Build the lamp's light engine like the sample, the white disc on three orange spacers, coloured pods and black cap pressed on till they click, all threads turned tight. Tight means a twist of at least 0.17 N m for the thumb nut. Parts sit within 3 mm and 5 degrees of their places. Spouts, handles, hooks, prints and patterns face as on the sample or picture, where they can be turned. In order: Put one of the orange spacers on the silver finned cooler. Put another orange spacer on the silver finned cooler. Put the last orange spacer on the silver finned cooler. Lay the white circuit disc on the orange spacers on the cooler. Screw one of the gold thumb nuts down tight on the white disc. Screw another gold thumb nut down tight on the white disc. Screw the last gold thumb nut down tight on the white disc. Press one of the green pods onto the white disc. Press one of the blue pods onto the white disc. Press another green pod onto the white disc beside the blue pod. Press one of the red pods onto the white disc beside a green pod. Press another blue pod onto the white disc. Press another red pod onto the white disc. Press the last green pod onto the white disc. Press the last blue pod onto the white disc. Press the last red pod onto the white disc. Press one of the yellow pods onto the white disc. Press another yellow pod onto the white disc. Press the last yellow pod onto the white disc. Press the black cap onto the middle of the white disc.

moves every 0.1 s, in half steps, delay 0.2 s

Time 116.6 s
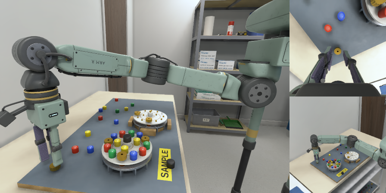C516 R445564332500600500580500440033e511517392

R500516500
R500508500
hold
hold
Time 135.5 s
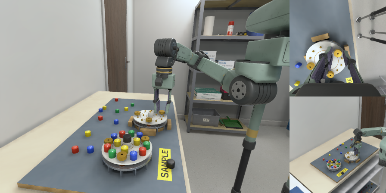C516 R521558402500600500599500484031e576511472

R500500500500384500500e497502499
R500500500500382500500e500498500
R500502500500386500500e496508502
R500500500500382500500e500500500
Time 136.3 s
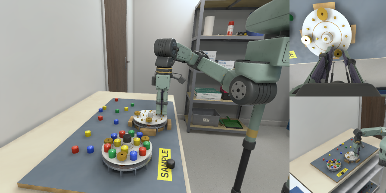C516 R521558402500600500501500600031e576512472

R500500500500414500500
R500500500500450500500
R500500500500482500500
hold
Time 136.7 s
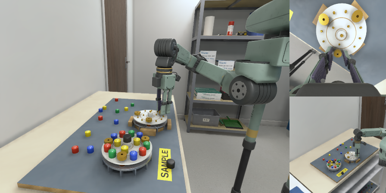C516 R521558402500600500436500577031e573518473

hold
R500500500500500500469
hold
hold
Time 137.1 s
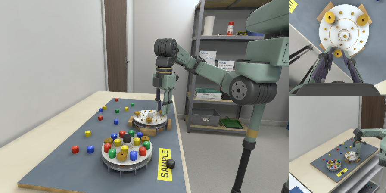C516 R521558402500600500434500575030e573518473

hold
hold
hold
hold
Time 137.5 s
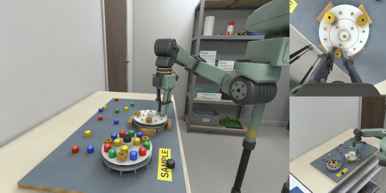C516 R521558403500600500434500575022e573518473

hold
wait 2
R500500500500534500500
R500500500500570500500
R502500499500594500500e520452496
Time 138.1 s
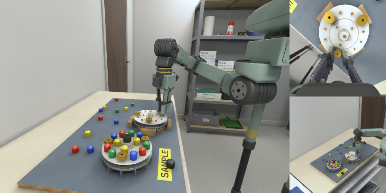C516 R521558403500600500436500577022e574517473

R502500499500606500500
R502500499500614500500
R502500499500618500500
R502500499500616500500
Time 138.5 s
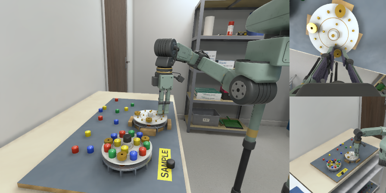C516 R521558403500600500492500600022e577510472

R502500499500618500500e512472493
R502500499500618500500e500500500
R501500497500614500500e500498500
R501502497500616500500e500500500
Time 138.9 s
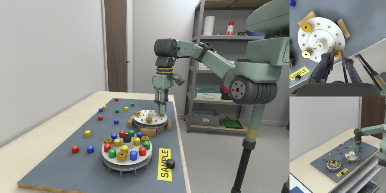C516 R521558403500600500578500562022e581501470

R501502497500616500500e502496499
R501502497500614500500e500498500
R501502497498616501500e496510502
R499502498498616501500e501504502
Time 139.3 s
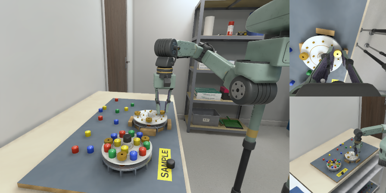C516 R521558403500600500598500481022e581500470

R499502498500618500500e498502501
R499502498500618500500e500500500
R499502498500618500500e500500500
R499502498500616500500e496506502
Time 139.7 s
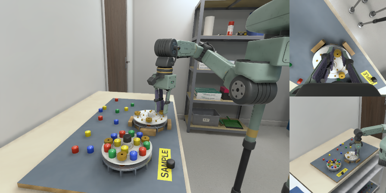C516 R521558402500600500550500413022e581500470

R499502498500616500500e498502501
R499502498500618500500e500500500
R499502498500618500500e498502501
R500502500500618500500e500500500
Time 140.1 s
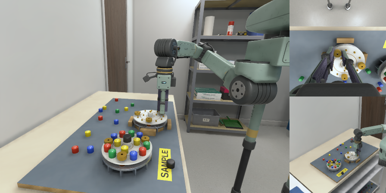C516 R521558402500600500467500406022e581500470

R500502500500614500500e498504501
R500502500500618500500e498504501
R500502500500616500500e500500500
R500502500500602500500
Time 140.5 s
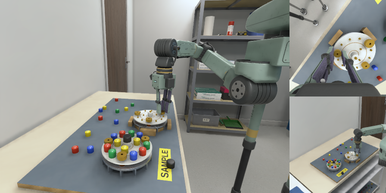C516 R521558402500600500406500465022e581500470

R500502500500584500500
R500502500500550500500e508480494
R500502500500516500500
hold
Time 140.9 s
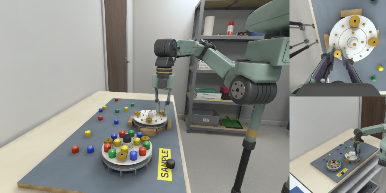C516 R521558402500600500405500532022e583495469

hold
R500502500500500500510
R500502500500500500509
hold
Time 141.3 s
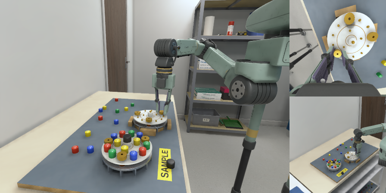C516 R521558402500600500406500535022e583496469

hold
hold
hold
R502500499500466500500
R502500499500430500500
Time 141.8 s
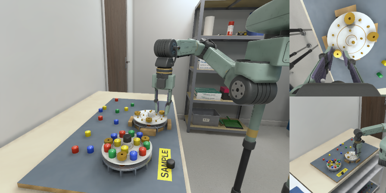C516 R521558402500600500406500535031e583496469

R500500500500404500500
R500500500500392500500e478558514
R500500500500384500500
R500500500500382500500
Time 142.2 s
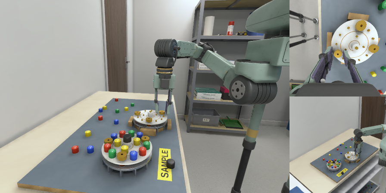C516 R521558402500600500400500492031e580502471

R500500500500386500500e487522501
R500500500500384500500e496506500
R500500500500384500500e499496498
R500500500500382500500e497502499
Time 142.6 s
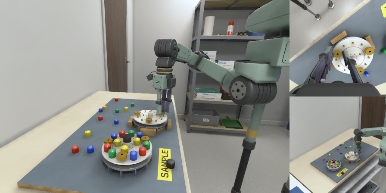C516 R521558402500600500449500414031e576512473

R500500500500384500500e498502501
R500500500500382500500e500498500
R500500500500384500500e500500500
R500500500500384500500e504492500
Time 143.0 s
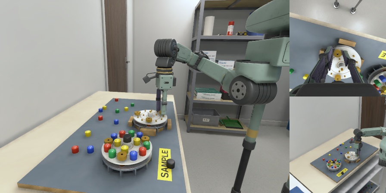C516 R521558402500600500533500406031e576512472

R500500500500384500500e500500500
R500500500500384500500e500498500
R500500500500382500500e500500500
R500500500500382500500e503496501
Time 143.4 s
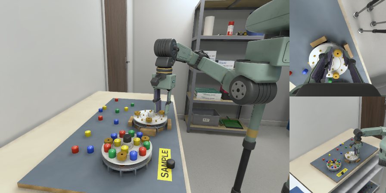C516 R521558402500600500593500464031e576512472

R500500500500382500500e500500500
R500500500500384500500e498504501
R500500500500384500500e503498501
R500500500500384500500e500500500
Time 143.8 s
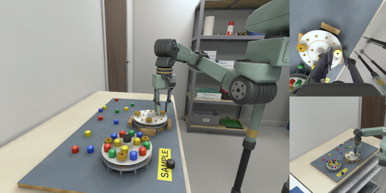C516 R521558402500600500588500548031e576512472

R500500500500384500500e502496499
R500500500500382500500e496508500
R500500500500382500500e500502500
R500498500500386500500e494512501
